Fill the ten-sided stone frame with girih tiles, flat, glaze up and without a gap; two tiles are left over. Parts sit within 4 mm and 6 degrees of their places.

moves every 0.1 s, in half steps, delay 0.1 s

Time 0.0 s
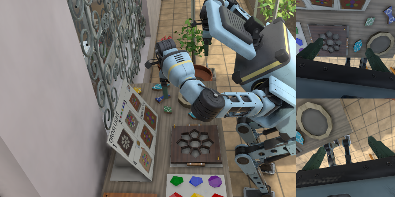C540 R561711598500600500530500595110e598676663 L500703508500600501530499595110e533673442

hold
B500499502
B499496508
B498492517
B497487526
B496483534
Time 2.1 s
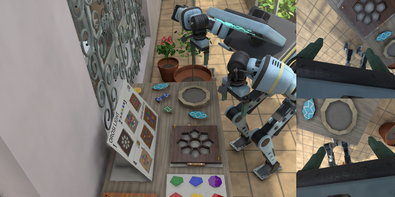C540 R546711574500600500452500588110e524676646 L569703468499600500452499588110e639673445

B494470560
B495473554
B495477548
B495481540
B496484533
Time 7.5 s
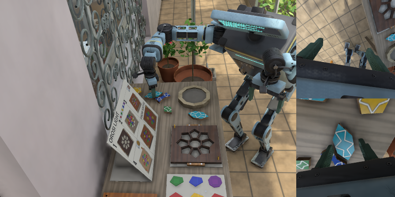C540 R475765576500600500476500597065e502706648 L595703468499600500431499573110e668673464

R500512502
hold
R500502500
hold
R500500500500500500460
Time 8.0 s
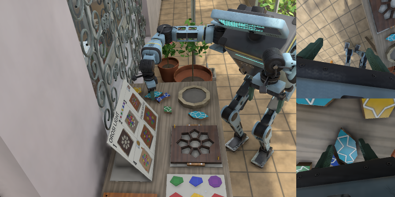C540 R475767576500600500476500597065e502706648 L595703468499600500431499573110e668673464

R500500500500500500460
R500500500500500500460
R500500500500500500490
R500496500500500500490
R500474500500498500490
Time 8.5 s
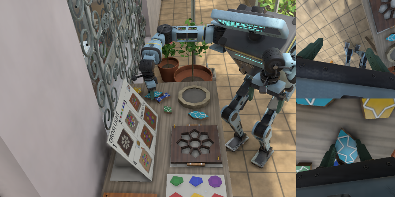C540 R475767576500600500476500597050e502706648 L595703468499600500431499573110e668673464

R504448500500496500500
R526430497500488500500
R548428493500478500500
R571448491500474500500
R589472489500476500500e503484508
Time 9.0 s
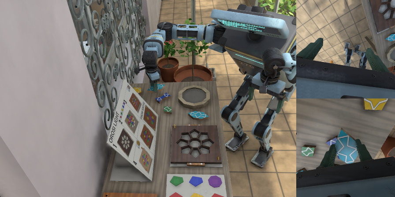C540 R485751574499600500462500593050e503701650 L595703468499600500431499573110e668673464

R597488488500476498500
R599496488500474498500
R602500490500474498500
R601502488500474498500
R599508488500474498500e496494478
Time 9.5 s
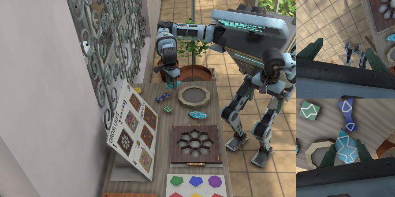C540 R512750572499600500441500581050e503700649 L595703468499600500431499573110e668673464

R593514489500474500500
R569526491500478500500
R542534496500486498500
R518528498500492498500
R504516500
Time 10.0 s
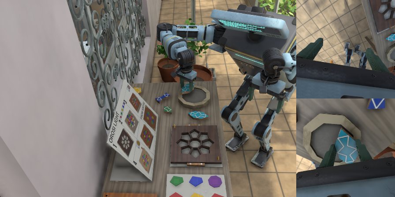C540 R527757570500600500429500570050e502701644 L595703468499600500431499573110e668673464

hold
R500502500
hold
hold
R500506498
R501510494
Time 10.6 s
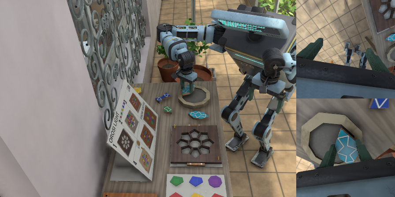C540 R527758570500600500428500570050e502702644 L595703468499600500431499573110e668673464

R502510496
R500508498
R500508500
R500508500
R498510502
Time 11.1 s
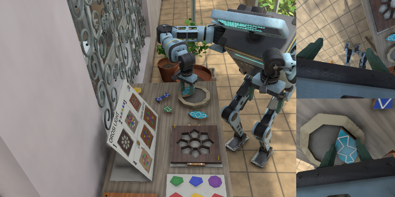C540 R528761569500600500428500570050e502703643 L595703468499600500431499573110e668673464

R496510504
hold
hold
hold
R498500500500500500511
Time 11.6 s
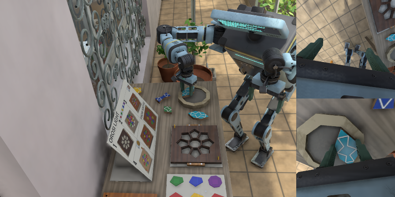C540 R527762570500600500428500570050e502704643 L595703468499600500431499573110e668673464

hold
hold
hold
R500496500
R498472500500498500500
R490446499500492500510e502472504
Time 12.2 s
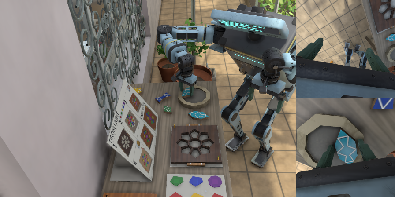C540 R527761570500600500428500570061e502703644 L595703468499600500431499573110e668673464

R459438496502486500500
R427446493502480500500
R407468493500476500500
R399488492500476500500
R395498492502476500500
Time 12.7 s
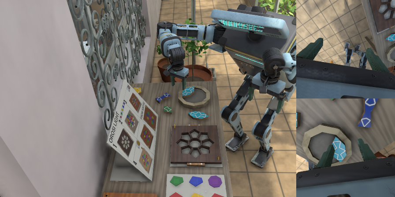C540 R510748568500600500417500556070e502699646 L595703468499600500431499573110e668673464

R395502492500476500500e499496488
R395502490500476502500e498496484
R395502490500476502500
R395504490500476500500
R395502490500476502500
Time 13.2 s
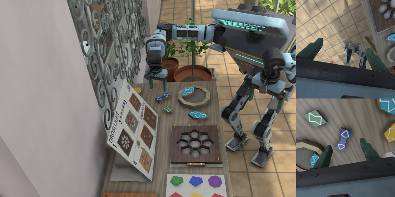C540 R481748566501600500407501536071e502700639 L595703468499600500431499573110e668673464

R395504490500476502500
R397510490500476502500
R407526491500476502500
R417542492500478502500
R443554496502482502500
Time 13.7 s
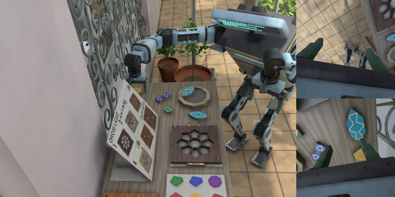C540 R456750564501600500401501517071e501701626 L595703468499600500431499573110e668673464

R474556497500488502500
R492540499500494502500
hold
hold
hold
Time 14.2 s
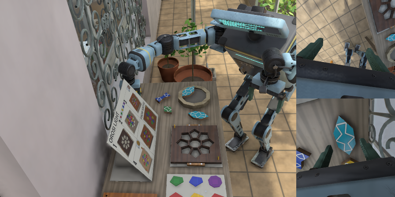C540 R448761563500600500400500507071e502706619 L595703468499600500431499573110e668673464

R499514490
R496526482498498500500
R499526486e502506484
R500518496
R500510500
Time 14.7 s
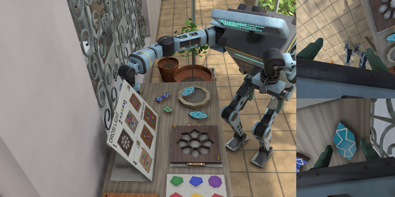C540 R448765560500600500400500506071e502708615 L595703468499600500431499573110e668673464

hold
hold
hold
R500500500500500500460
R500500500500500500460
R500500500500500500460
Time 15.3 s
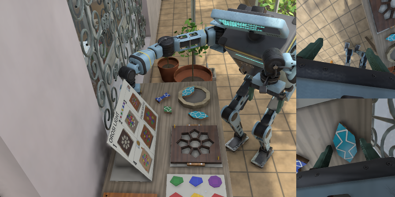C540 R448766560500600499400500506063e502708615 L595703468499600500431499573110e668673464

R500500500500500500460
R500500500500500500490
R500500500500500500490
R500484500500500500490
R500458500
